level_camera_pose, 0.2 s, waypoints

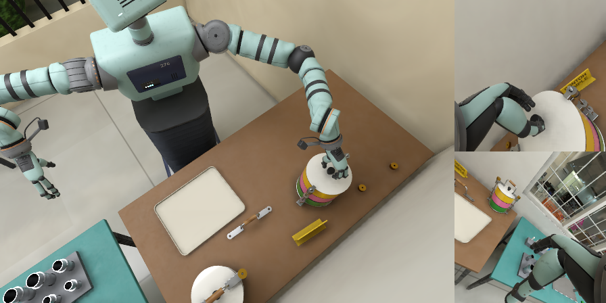R -549 686 245, 0 100 0, 36 0 -93, 81, tips 13 -10 103, 18 89 104, 3 90 105. L 292 798 297, 1 100 -1, -64 1 77, 30, tips 13 -18 104, 17 -60 105, 4 -61 105. Base. Camera 1020, -5 90 43, 100 6 0
R363672311500600500536500407081t500500500i500500500m500500500 L573699324501600499436501577030t500500500i500500500m500500500 B500500500

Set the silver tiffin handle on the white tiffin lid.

L564695320501600499437501578025t500497500i500502500m500502500
